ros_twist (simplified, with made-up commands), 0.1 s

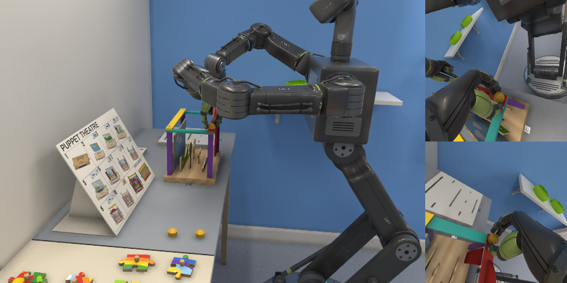R 441 -260 1027, 0 0 -100, -22 -97 0, 25, tips 15 26 124, 24 66 126, 6 67 125, -10 43 56, -22 42 51. L 441 9 1029, 0 0 -100, 70 72 0, 26, tips 15 -26 124, 24 -67 125, 6 -67 125, -10 -43 56, -22 -42 51. Base. Camera 302 1310 1413, 10 -94 -32, -99 -11 2

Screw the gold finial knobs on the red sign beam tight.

right_twist: {linear: {x: 0.000, y: 0.000, z: 0.000}, angular: {x: 0.00, y: 0.01, z: 1.45}}
right_gripper: {position: 0.038}
right_thumb: {thumb_x: 0.000, thumb_y: 0.000, thumb_z: 0.000}
right_index: {index_x: 0.000, index_y: 0.000, index_z: 0.000}
right_middle: {middle_x: 0.000, middle_y: 0.000, middle_z: 0.000}
right_ring: {ring_x: 0.000, ring_y: 0.000, ring_z: 0.000}
right_little: {little_x: 0.005, little_y: -0.006, little_z: 0.026}
left_twist: {linear: {x: 0.000, y: 0.000, z: 0.000}, angular: {x: 0.01, y: 0.00, z: 1.45}}
left_gripper: {position: 0.037}
left_thumb: {thumb_x: 0.000, thumb_y: 0.000, thumb_z: 0.000}
left_index: {index_x: 0.000, index_y: 0.000, index_z: 0.000}
left_middle: {middle_x: 0.000, middle_y: 0.000, middle_z: 0.000}
left_ring: {ring_x: 0.000, ring_y: 0.016, ring_z: 0.017}
left_little: {little_x: 0.000, little_y: 0.001, little_z: 0.011}
cmd_vel: {linear: {x: 0.000, y: 0.000}, angular: {z: 0.00}}
